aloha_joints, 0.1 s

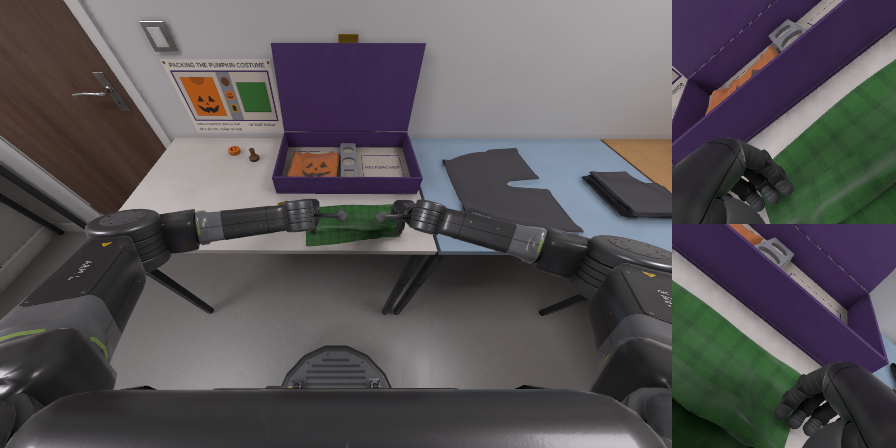R joints 60 46 -86 100 25 -58 73, 521 -200 830, 8 0 -100, 100 0 8, 42, tips 15 18 125, 21 76 126, 4 76 126, -12 76 121, -28 78 110. L joints 66 27 -93 94 24 -67 83, 526 70 831, 8 -1 -100, -100 0 -8, 44, tips 15 -18 124, 21 -76 125, 4 -76 125, -13 -77 122, -28 -79 110. Torso joints 339. Base. Head 0 52. Camera 74 -1 1423, 61 0 -80, 0 -100 0
[1.152, 0.475, -1.630, 1.633, 0.424, -1.164, 1.457, 0.45, 0.015, -0.018, 0.124, 0.021, -0.076, 0.125, 0.004, -0.076, 0.125, -0.013, -0.077, 0.122, -0.028, -0.079, 0.110, 1.054, 0.804, -1.505, 1.742, 0.437, -1.004, 1.279, 0.44, 0.015, 0.018, 0.125, 0.021, 0.076, 0.126, 0.004, 0.076, 0.126, -0.012, 0.076, 0.121, -0.028, 0.078, 0.110, 0.339, 0.000, 0.000, 0.000, -0.001, 0.906]

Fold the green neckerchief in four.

[1.152, 0.475, -1.630, 1.632, 0.426, -1.164, 1.455, 0.48, 0.015, -0.017, 0.124, 0.021, -0.077, 0.125, 0.004, -0.077, 0.125, -0.012, -0.078, 0.122, -0.028, -0.080, 0.110, 1.054, 0.804, -1.505, 1.742, 0.436, -1.004, 1.280, 0.48, 0.015, 0.016, 0.124, 0.021, 0.077, 0.126, 0.004, 0.078, 0.126, -0.012, 0.077, 0.121, -0.028, 0.080, 0.110, 0.339, 0.000, 0.000, 0.000, 0.001, 0.906]
